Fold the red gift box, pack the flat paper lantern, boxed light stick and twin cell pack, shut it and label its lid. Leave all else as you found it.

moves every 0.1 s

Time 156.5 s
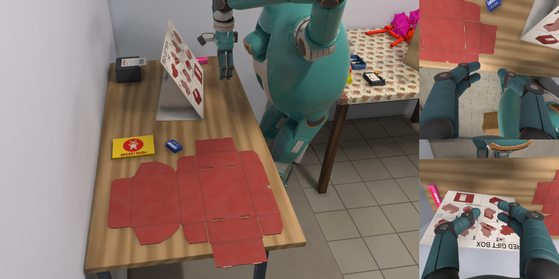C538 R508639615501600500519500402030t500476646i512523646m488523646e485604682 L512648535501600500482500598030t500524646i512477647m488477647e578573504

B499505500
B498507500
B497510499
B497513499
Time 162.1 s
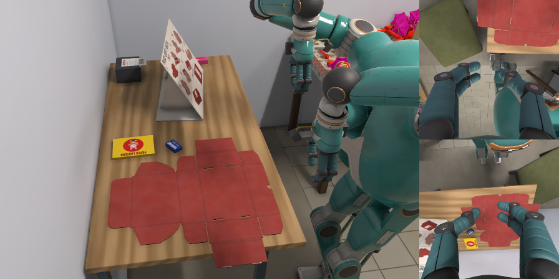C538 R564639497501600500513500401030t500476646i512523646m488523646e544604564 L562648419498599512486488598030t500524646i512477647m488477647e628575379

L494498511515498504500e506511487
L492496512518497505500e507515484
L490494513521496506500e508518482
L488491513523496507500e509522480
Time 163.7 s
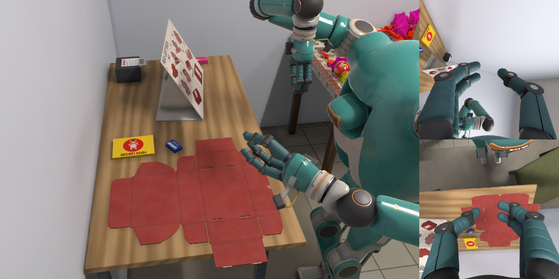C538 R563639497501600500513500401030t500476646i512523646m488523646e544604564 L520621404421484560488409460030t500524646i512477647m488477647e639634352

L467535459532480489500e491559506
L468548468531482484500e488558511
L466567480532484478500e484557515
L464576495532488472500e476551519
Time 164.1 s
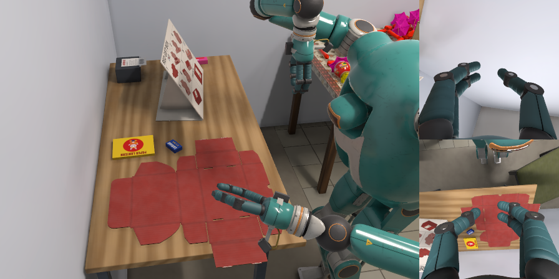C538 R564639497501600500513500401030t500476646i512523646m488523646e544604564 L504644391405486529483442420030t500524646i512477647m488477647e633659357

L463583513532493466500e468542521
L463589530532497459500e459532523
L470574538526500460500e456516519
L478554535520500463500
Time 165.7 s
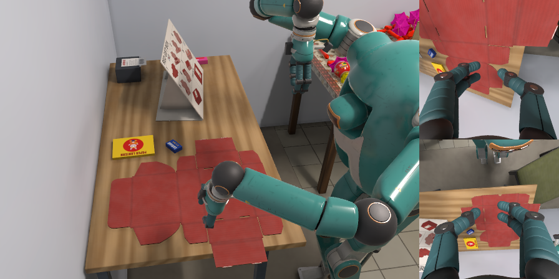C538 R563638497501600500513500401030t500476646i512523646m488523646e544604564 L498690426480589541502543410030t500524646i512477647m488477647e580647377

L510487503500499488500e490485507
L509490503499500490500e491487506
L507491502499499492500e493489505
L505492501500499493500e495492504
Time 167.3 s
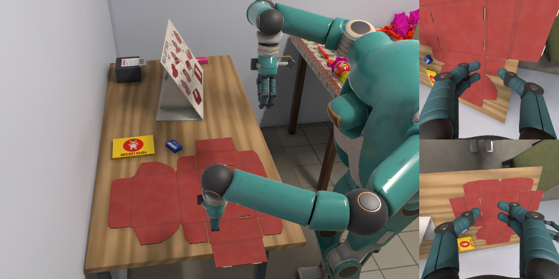C538 R539656501499599484514485402030t500476646i512523646m488523646e546617581 L501694425495590543510543410030t500524646i512477647m488477647e576644381

R458531509492500502500 L498517496
R458532510492500502500 L497517495501499501500
R458532510492500502500 L497517495501499501500
R458532509492499502500 L498517496501500501500
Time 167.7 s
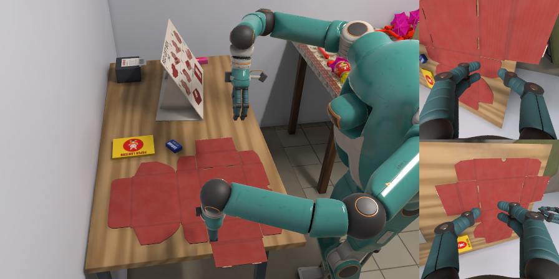C538 R521670505497596472515473405030t500476646i512523646m488523646e548628588 L500701423494589545511545411030t500524646i512477647m488477647e577648381

R458531509492499502500 L497516496501500501500
R457532510492500502500 L497516495501500500500
R458532510492500502500 L498516496502500500500
R459533509492500502500 L499514497
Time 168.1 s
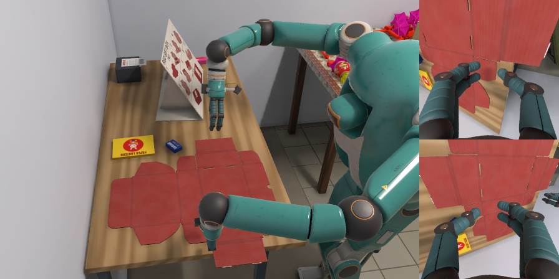C538 R502684508495592460516462409030t500476646i512523646m488523646e550639590 L499708421493588547510547412030t500524646i512477647m488477647e576652383

R461534509492500502500 L499512498
R467536508494500502500 L499509499
R475540506496500501500 L500508499
R486542504497500501500 L500507500
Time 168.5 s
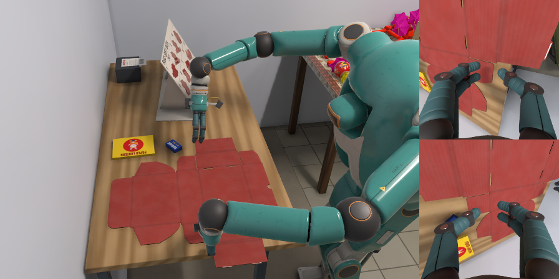C538 R489700511495588453517454413030t500476646i512523646m488523646e550649586 L498712421493588547510547412030t500524646i512477647m488477647e576654384

R494542503 L500507500
R499535502 L500507500
R500527501 L500507500
R500517500 L500505500
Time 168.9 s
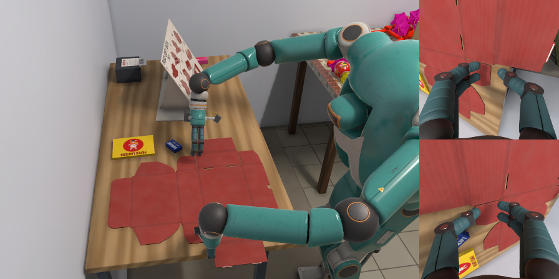C538 R488714512494587452517453413030t500476646i512523646m488523646e551657584 L498715421493588547510547412030t500524646i512477647m488477647e576656385

R500508500 L500504500
R500502500
hold
hold
R499498503 L499498503
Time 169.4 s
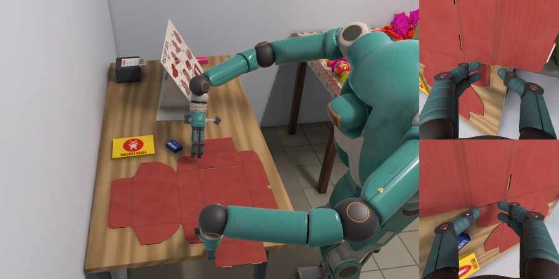C538 R488715512493587452517454413029t500476646i512523646m488523646e551658584 L498715421493588547510547412030t500524646i512477647m488477647e576656385

R498496506500499500500 L498495505
R497495508 L498494506500499499500
R497496508 L498494506
R499497505
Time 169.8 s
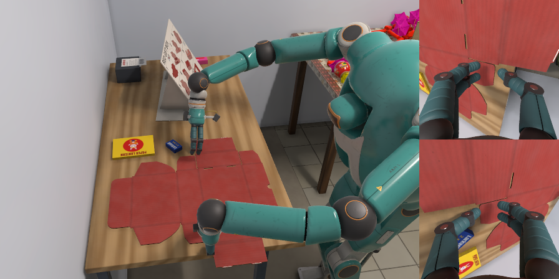C538 R486714515494587452518454413029t500476646i512523646m488523646e552657585 L497713423494588547512547413030t500524646i512477647m488477647e575655386

hold
hold
hold
R500501500 L500501501
R500502501 L500501502
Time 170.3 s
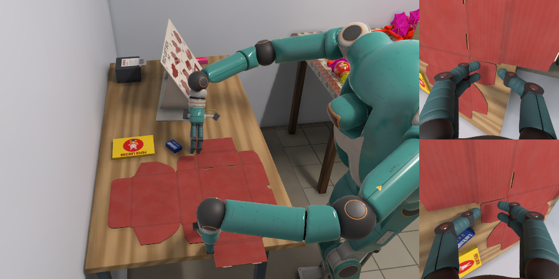C538 R487713516494587452518454413029t500476646i512523646m488523646e552657586 L497713423494588547512547413030t500524646i512477647m488477647e575655386

R500502501 L500502502
R500502500 L499502501
L500502500
R500502500 L500501500
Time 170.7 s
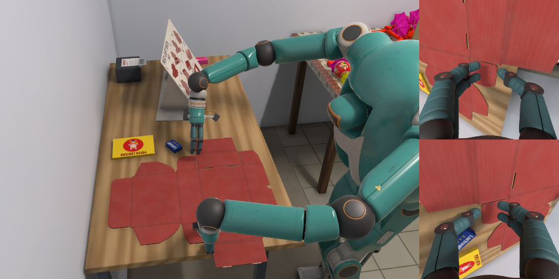C538 R487714516494587452518454413029t500476646i512523646m488523646e552657586 L497714424494588547512547413030t500524646i512477647m488477647e575656387

L500501500
R500501500 L500501500
R500501500 L500502500
R500502500
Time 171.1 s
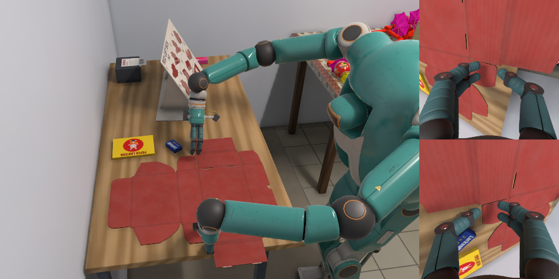C538 R486715516494587452518454413029t500476646i512523646m488523646e552657585 L497715424494588547512547413030t500524646i512477647m488477647e575656387

L500501500
hold
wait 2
R500501500 L500501500
hold
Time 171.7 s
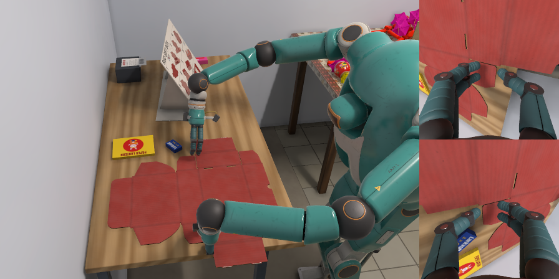C538 R486715516494587452518454413029t500476646i512523646m488523646e552658585 L497715424494588547512547413030t500524646i512477647m488477647e575656387

R500502500 L500502500
hold
R500502500 L500502500
hold
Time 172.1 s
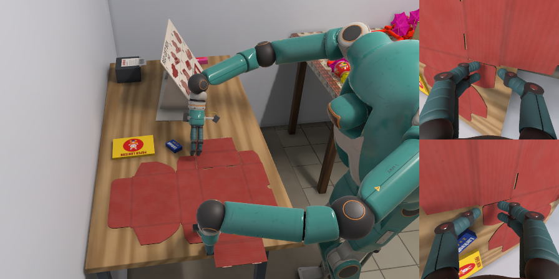C538 R486716516494587452518454413029t500476646i512523646m488523646e552658585 L497716424494588547512547413030t500524646i512477647m488477647e575656387

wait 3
R500501500 L500501500
hold
R500502500 L500501500
Rt500499500 L500501500
L500502500
hold
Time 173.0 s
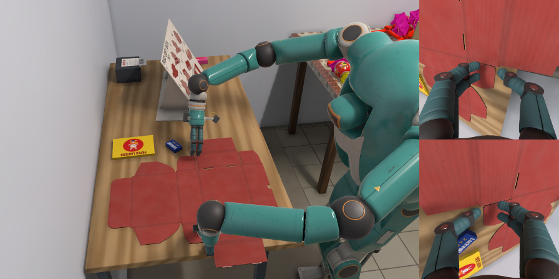C538 R486716516494587452518454413029t500477645i512523646m488523646e552658585 L497716424493588547512547413029t500523645i512477647m488477647e575657387

Rt500498500 Lt500501500
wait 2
R501501495 L499501504t500502501
R501501491 L499502507
R501501489t500498501 L499502509
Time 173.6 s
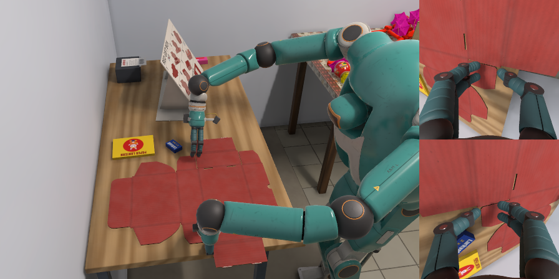C538 R487716514494588452518454413029t500476645i512523646m488523646e552658584 L497716425493588546512547412029t500523645i512477647m488477647e574657388

R501501489 L499502511t500503501
R501501489 L499502511
R502501491t500498501 L500502511
R505502497499499499500t500499501 L504503514
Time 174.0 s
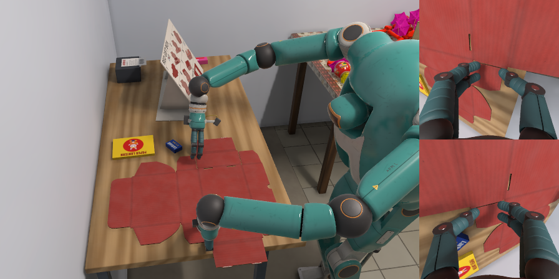C538 R487716511493588453518454413032t500473646i512523646m488523646e551658583 L497716428493589546512546412032t500526646i512477647m488477647e574657389

R509503504t500501501 L508504517
R511504508t500503500 L512505519502500499500t500497500
R511503508 L512505520t500496500
R507501504t500503500 L508502515t500495500
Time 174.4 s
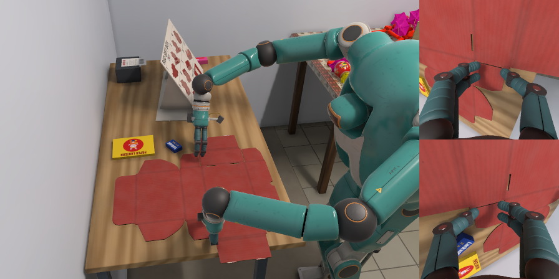C538 R491716515494588453518455413032t500473646i512523646m488523646e553658587 L500715433493589545512545412035t500529646i512477647m488477647e576658386

R504497499t500504500 L504499510t500494500
R502492496 L501494507t500492500
R501487494t500506499 L500489507t500491499
R500483493t500508499 L499484508t500490498
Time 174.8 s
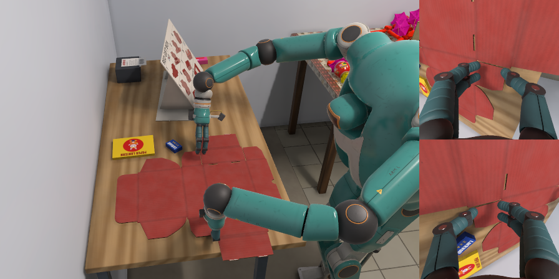C538 R491713516494588453518455413035t500470647i512523646m488523646e553657589 L501713434494589545513546412036t500530647i512477647m488477647e576657385

R501482492t500509498 L499483509t500488498
R502483489499499500500t500511498 L499484511501500500500t500487497
R502484487501499500500t500512497 L498484514499500499500t500487497
R502486483506500501500t500512497 L498486518494501499500t500487497
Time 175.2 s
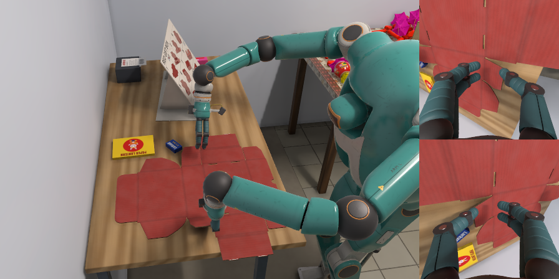C538 R492705513494589454518456412032t500473646i512523646m488523646e552654588 L501706437494590544513544411032t500526646i512477647m488477647e575653386

R503490479512501502500t500511497 L497490521488501498500t500489497
R503494475518502502500 L496494525482501497500t500491497e477481526
R503497474522503502500 L496497527478501497500
R503500475523503503500t500502500e482482453 L496500525477500497500t500497499
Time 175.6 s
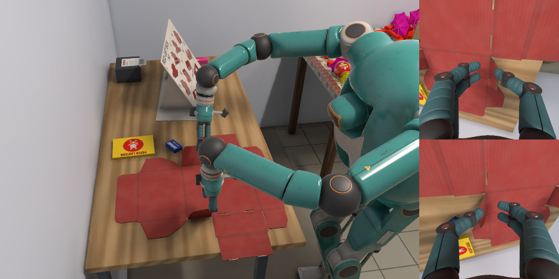C538 R493701505490597479516481403023t500482643i512523646m488523646e545646576 L500701445498598519514519403023t500517643i512477647m488477647e566645396

R503503477522503503500t500499501e486484452 L496503523478500497500t500501501
R502505479518503503500t500497502 L496505520482500498500t500503502
R502507481512502502500t500496502 L496507518488500498500t500505503
R502510483503501500500t500495502 L496511516497500499500t500506503
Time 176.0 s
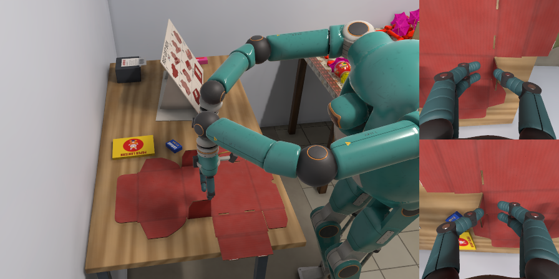C538 R494702497485599506513508401024t500482644i512523646m488523646e541641558 L499702453502600493514492401022t500516643i512477647m488477647e558641413

R502514486495499499500t500494502 L497515514506500501500t500507503
R501518490487498497500t500493502 L498519509513500502500t500509503
R501521493482498496500t500490504 L498521505518500502500t500513505
R500522498480498496500t500485505 L499523501520500502500t500519507
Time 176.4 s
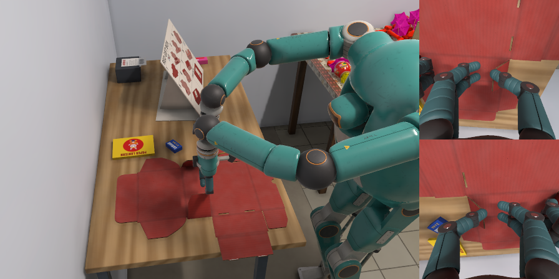C538 R495706490487599489515491402016t500489640i512523646m488523646e542646560 L498706460499600509514510401015t500509640i512477647m488477647e560646411

R500522502480497496500t500480507 L499523498520500502500t500524508
R500523506482498497500t500475508 L500523494519500502500t500529509
R499514501482498498500t500486503 L500514499518500503500t500512502
R500509501487498498500 L501509499513500502500t500503500
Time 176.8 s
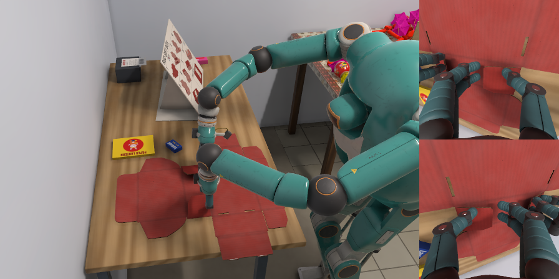C538 R495713490493592462518464409037t500469647i512523646m488523646e546656571 L498713460495593536513537408039t500533648i512477647m488477647e566656402

R501509501492499499500t500498500 L501509499508500501500t500499499
R500507500495499499500t500501500 L500507500505500500500t500497499
Rt500502500 Lt500496499
Rt500503500 Lt500496500
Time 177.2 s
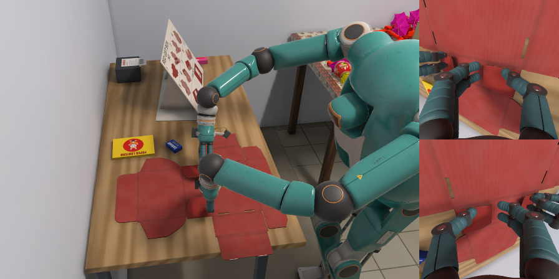C538 R495714491494589455519457412036t500469647i512523646m488523646e548659573 L498714459494590543513544411036t500530646i512477647m488477647e568658400

Rt500503500 L500506503t500495500
R501504497t500504499 L500504503t500496500
R501494498498500500500t500505499 L501494502502500500500t500497500
R501481502497500499500 L502481499503500500500t500497500
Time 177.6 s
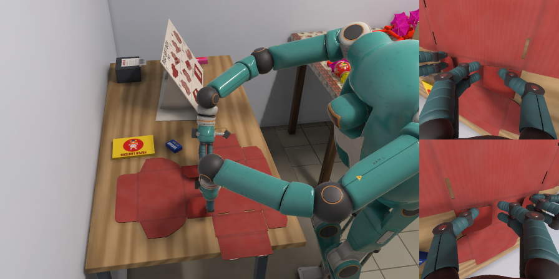C538 R495713491494589455518456412032t500474646i512523646m488523646e548659573 L498713459494590544513544411031t500525646i512477647m488477647e568658399

R502467511497499499500t500503500 L505467490503500500500e504485482
R506463520498499498500 L511462483502500500500e509482475
R514470529499500496500t500501500 L522470476t500501500e517487467
R520479536500500495500 L531480472501500500500t500501500e525492463
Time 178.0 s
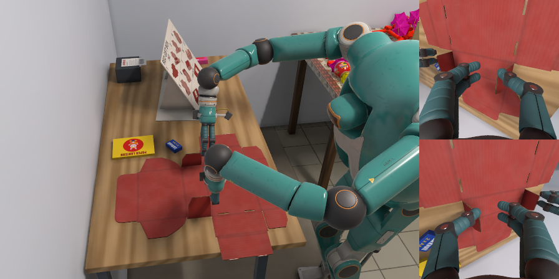C538 R498698499497588452518453413029t500476646i512523646m488523646e549652583 L503699453493588546512547412029t500523646i512477647m488477647e572652389

R520491542501500495500 L533491465501500499500
R515496546500500496500e518491536 L529496460
R510504550500500496500 L524504455
R505507553500500496500 L520507452
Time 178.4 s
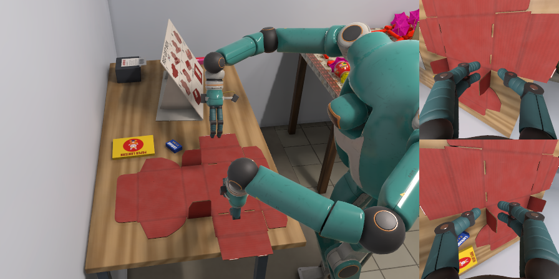C538 R505696519501588453515453413029t500476646i512523646m488523646e557649599 L516697435493588547513547413030t500524646i512477647m488477647e586651373

R504509552501499497500 L518509451
R505513550501500497500 L519513453
R507521542500500497500 L519520461
R508528533500500497500 L518528471
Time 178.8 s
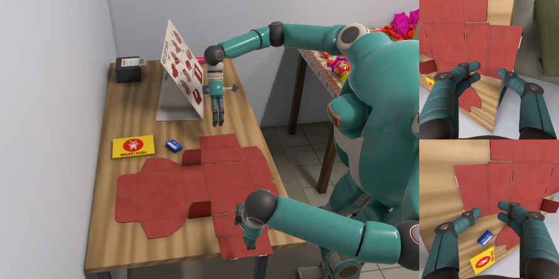C538 R507702540505588453513452413029t500476646i512523646m488523646e566649609 L524702416493588547512547413030t500524646i512477647m488477647e599650364

R506532521501500498500 L513532483
R503530510 L506530492e506508500
R502520503 L502520498
hold
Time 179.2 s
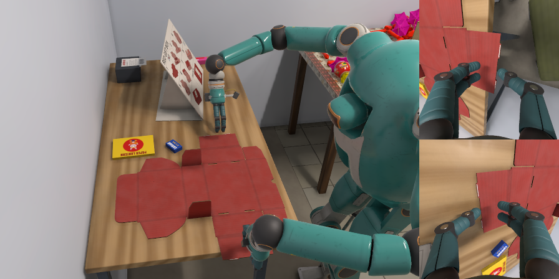C538 R509713546507588453512453413029t500476646i512523646m488523646e569653611 L527713411493588547512547413030t500524646i512477647m488477647e603653363

hold
hold
R500506498 L499505501
R500511497 L497510503500501500500
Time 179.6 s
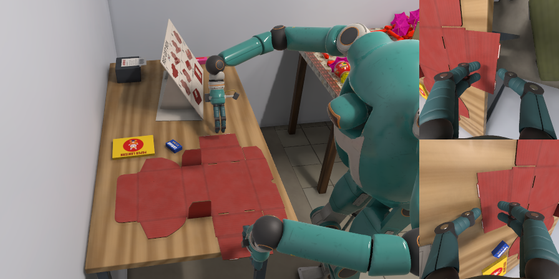C538 R509714545506588453512453413029t500476646i512523646m488523646e569653610 L527714411493588547512547413030t500524646i512477647m488477647e603654364

R501509494 L497510506
R501504491 L498504510
R502502488t500499500 L499501512
R502501487 L499500512
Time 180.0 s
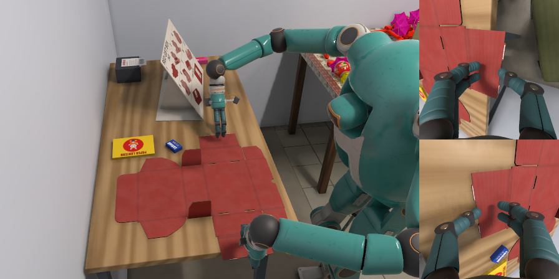C538 R509716542506588454512453412029t500476645i512523646m488523646e568655609 L526717415494588547512547413031t500525646i512477647m488477647e601656365

R501499489t500499500 L499498509
R501497493e497497499 L499496506
R501494495t500503500 L499492504t500494499
R501490496t500505499 L499489504t500493498
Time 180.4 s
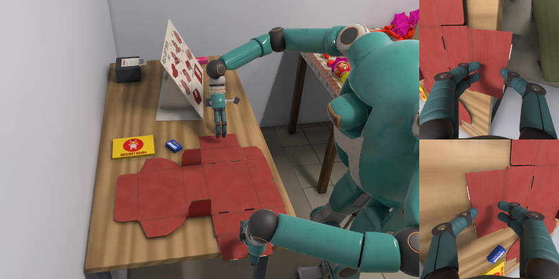C538 R510715540507589454512454412035t500470646i512523646m488523646e567654608 L526715416494588546512547412036t500530647i512477647m488477647e600655365

R501487495t500508499 L499487505t500491498
R501487494t500509498 L499487506t500490498
R501486493t500511498 L499486507t500489498
R501486491t500512498 L499486509t500487497
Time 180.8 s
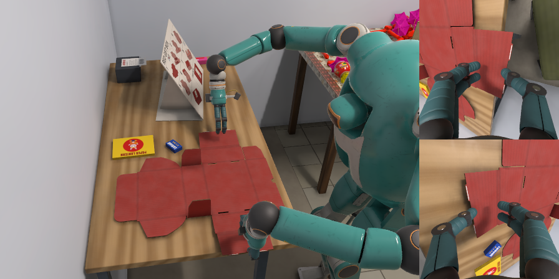C538 R510709539506589455512454412036t500470647i512523646m488523646e567651609 L526709417494589546512546412036t500530647i512477647m488477647e600653365

R501486489t500513497 L499486511t500486497
R502487487t500514497 L498487512t500487497
R501488489t500500499 L498487511t500501500
R501489488t500495501 L498488512t500506502
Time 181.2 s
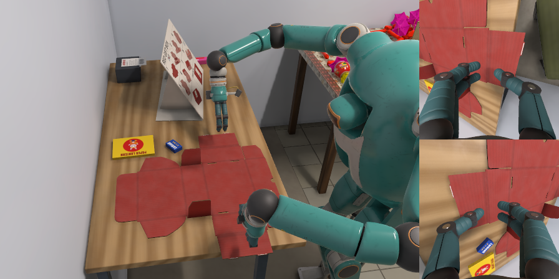C538 R510703535507588454512453412024t500482644i512523646m488523646e565650608 L525704422494588547512547413024t500518644i512477647m488477647e598651365

R502491486 L498491513
R502493487 L498493513
R501496492t500498501 L499497509t500502500
hold
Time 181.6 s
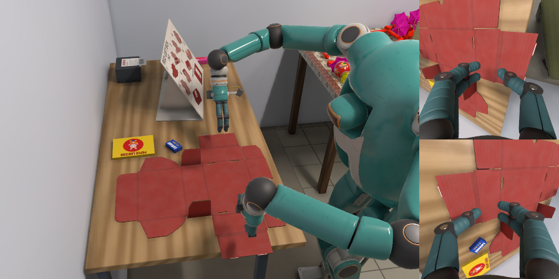C538 R511700530507588454512453413029t500477645i512523646m488523646e563649606 L525700427494588547512547413029t500523646i512477647m488477647e595651367

L500500500
hold
R500501502 L500501498
R498504509 L502505488
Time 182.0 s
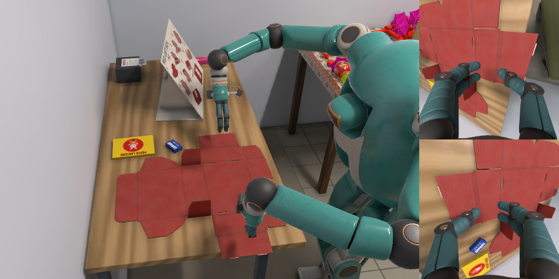C538 R511701530507588453512453413030t500476646i512523646m488523646e563649606 L525701426494588547512547413030t500524646i512477647m488477647e595651367

R496507518 L503511477500499500500
R495511528 L505518470e513500492
R495515533 L506524468e513502493
R496519528 L504528477
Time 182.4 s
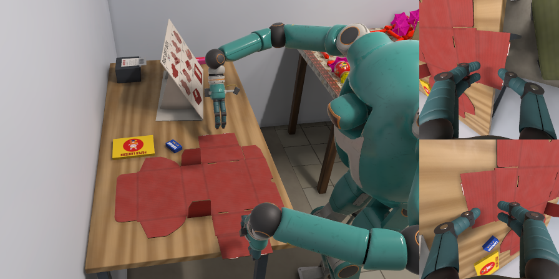C538 R509706542507588453512453413030t500476646i512523646m488523646e567650610 L527709413494588547513547413030t500524646i512477647m488477647e601652364

R497520519 L501526489
R498522510 L501517496
R500521505
R501513502e499502498
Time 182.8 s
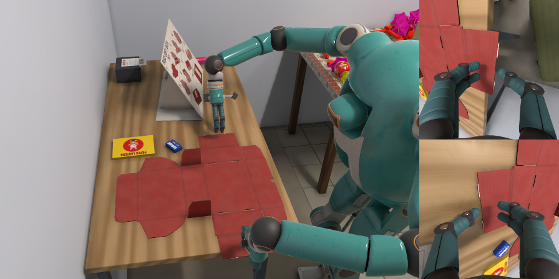C538 R508715547507588453512453413030t500476646i512523646m488523646e569654610 L527715412494588547512547413030t500524646i512477647m488477647e602655364

R500504500
R499499500500500500500
hold
R500501500 L500501500
